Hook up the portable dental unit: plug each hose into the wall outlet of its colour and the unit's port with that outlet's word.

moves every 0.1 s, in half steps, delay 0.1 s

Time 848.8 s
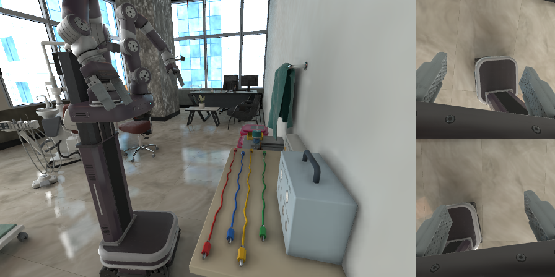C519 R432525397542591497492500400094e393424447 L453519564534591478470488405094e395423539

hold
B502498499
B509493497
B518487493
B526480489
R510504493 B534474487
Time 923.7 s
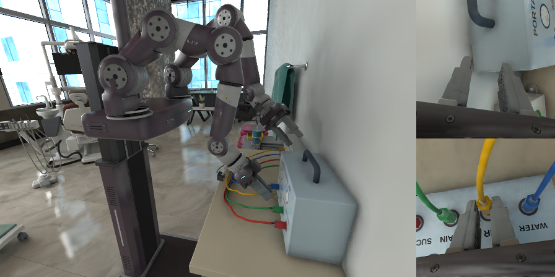C519 R547597378568572484523500597018e511486386 L572557394548563438448577538036e520457444

L485482431479490529500
L487486435481490528500
L494496445485494519500
L501510454490496512500
L506518463
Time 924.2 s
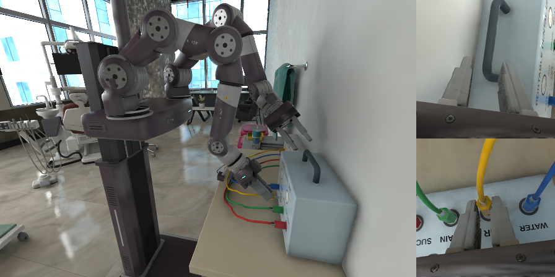C519 R547597378568572484523500597018e511486386 L569554376539561431429567520036e518459437

L509522473499500503494
L506516486
L503506496
L500500500
hold
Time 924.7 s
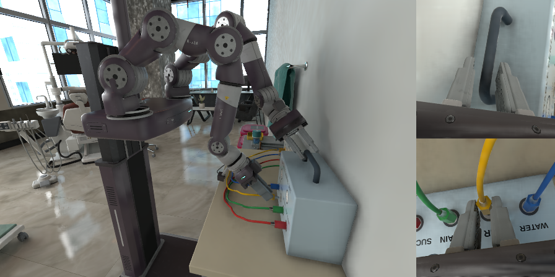C519 R547597377568572484523500597018e511486386 L571559369537561430426565518030e519465434

hold
L498498501499500498470
hold
hold
L501494502
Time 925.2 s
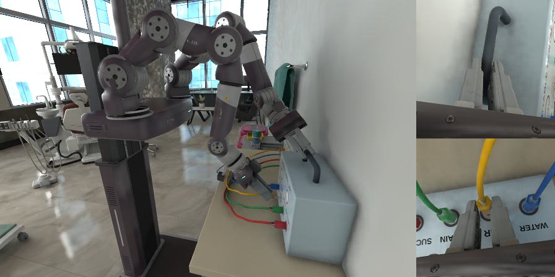C519 R547597378568572484523500597018e511486386 L571559369537561430427565518014e520465433

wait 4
R499498503
hold
R497498504
hold
hold
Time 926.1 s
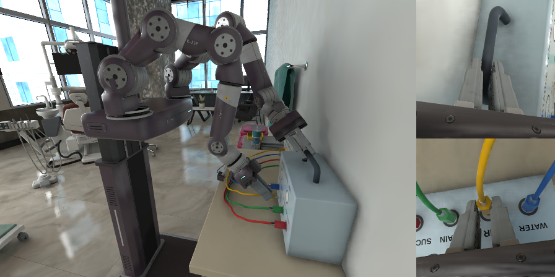C519 R547597378568572484523500597018e511486386 L571559369537562430427565519014e520465433

hold
R509496500 L501498502
R519496497 L500502500
R522496495499500498500 L500506500
R521496494500500496500 L498510501
R524494494 L498514501
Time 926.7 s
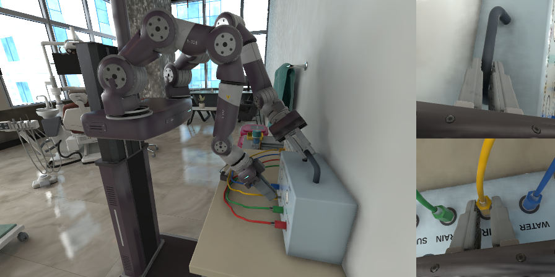C519 R550597377567572484523500597018e511486386 L571559369537561430427566519014e520466433

R526492494499500494500 L496516502
R530492493
R534490492497500490500 L495518503
R538490492
R540488491 L492518502
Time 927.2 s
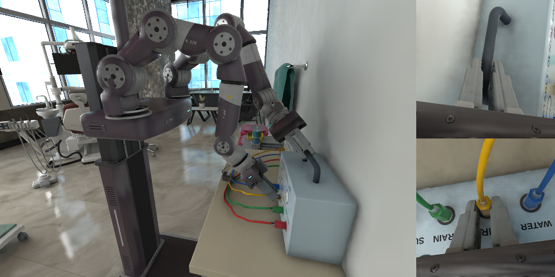C519 R552597377568572484523500597018e511486385 L571559369538560429428567518014e520467433

R538486492498500487500
hold
R526490493497500490500 L495514503
R513494498499500494500 L498510501
R503496501500500496500 L500504500
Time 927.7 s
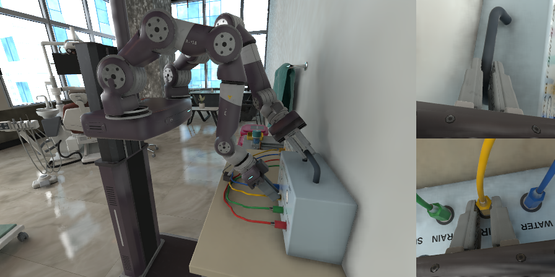C519 R552597377567572484523500597018e511486385 L571559369538560430428567518014e520467433

R495498503502500499500 L502502499
L502500499
R495498503500500500500
L502500499498498501500
hold
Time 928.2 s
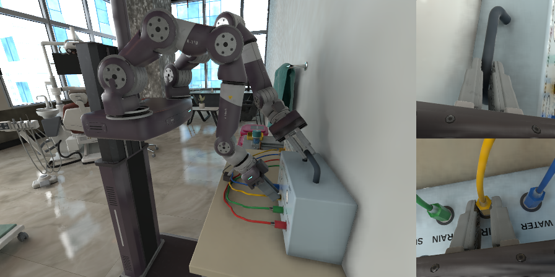C519 R552597377568572484523500597018e511486385 L571559369537561430427566519014e520466433

R495498503500500500513 L502500499498498501514
L503498501
L499496503
R498496501 L494492505
R496492502 L493490508
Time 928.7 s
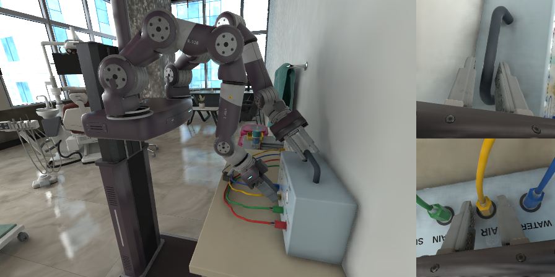C519 R552597377568572484523500597031e511486385 L572559369538561430427566518028e520465433

R488482504 L489484514
R478470505500500500540 L485474523500500500540
R461452502500500500540 L473456539500500500540
R445436497500500500540 L461438551500500500540
R435430491500500500528 L453430553500500500531
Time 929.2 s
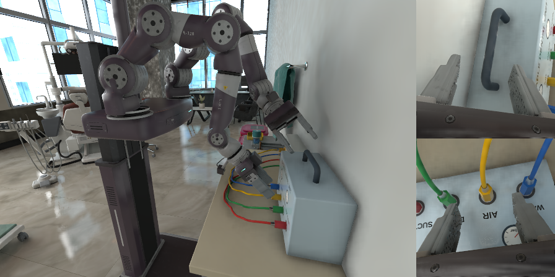C519 R545589377567572484523500597075e509479386 L567551376538561430427566518072e517458437

R436434485 L453432549
R452450486 L465448536
R469468491 L478466523
R485486497 L489484510
R495496498
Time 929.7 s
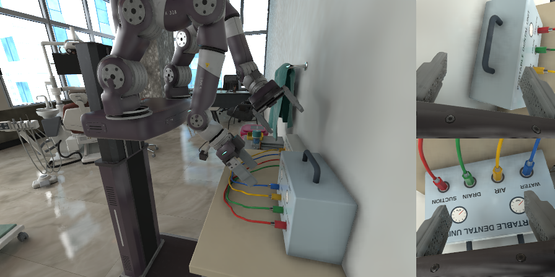C519 R533575374568572484523499597094e500465382 L558537386538561430427566517094e508443447

hold
R498498501 L496498502
hold
hold
L497498504
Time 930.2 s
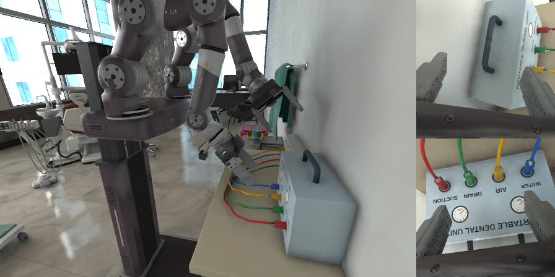C519 R533575374568572484523499597094e500464382 L558537386538561430426565518094e507443447

hold
hold
hold
hold
hold
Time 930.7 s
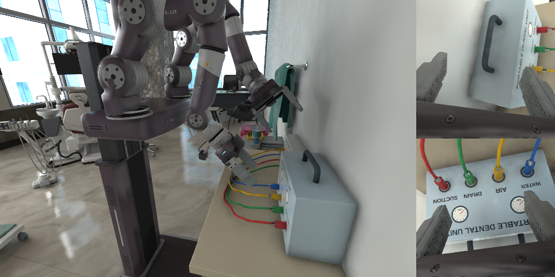C519 R533576374567572484523499597094e500464382 L558537386538561430426565518094e507442447

hold
hold
hold
hold
hold
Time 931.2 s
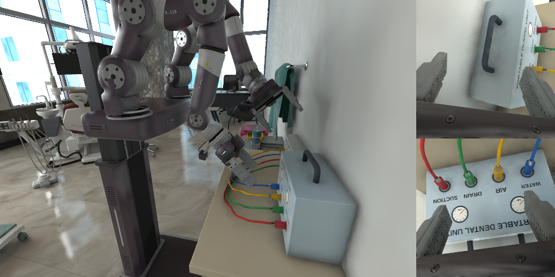C519 R533576374567572484523499597094e500464382 L558537386538561430426565518094e507442447

done
